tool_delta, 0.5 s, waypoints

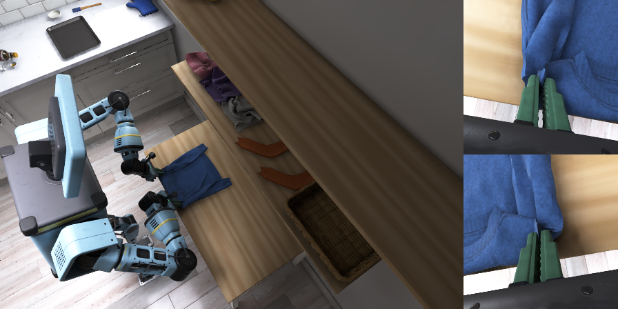R -282 1401 532, 44 85 29, 54 1 -84, 3. L -388 1402 705, 45 85 28, 53 0 -85, 7. Base. Camera 2236, -1 87 50, 100 1 0

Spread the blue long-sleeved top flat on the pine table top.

R499501495500497500536 L499499495500497500532 B500500500
